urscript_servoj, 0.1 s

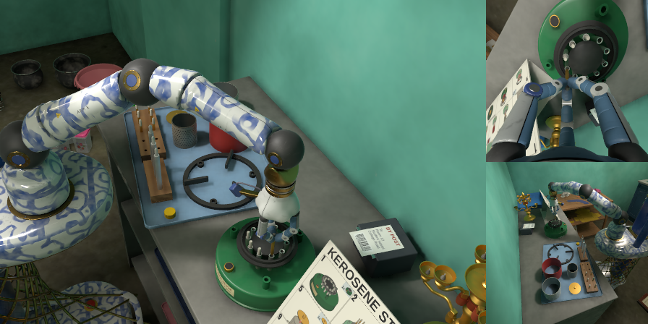R joints 10 53 -45 59 36 80 -78, 565 -306 191, 0 1 -100, 87 49 0, 2, tips 0 -8 146, 8 5 146, -8 5 146. Torso joints 572. Base. Camera 284 -960 1052, 22 70 -68, 96 -26 4
servoj([0.1831, 0.9337, -0.7905, 1.0349, 0.6249, 1.3909, -1.3646])
rq_move(252)
set_thumb([0.000, -0.008, 0.146])
set_index([0.008, 0.005, 0.146])
set_middle([-0.008, 0.005, 0.146])
set_torso([0.572])
set_base([0.000, 0.000, 0.0000])

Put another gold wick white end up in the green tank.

servoj([0.1804, 0.9387, -0.7859, 1.0521, 0.6271, 1.3692, -1.3694])
rq_move(255)
set_thumb([0.000, 0.004, 0.139])
set_index([-0.008, -0.004, 0.135])
set_middle([0.007, -0.004, 0.136])
set_base([0.000, 0.000, 0.0001])
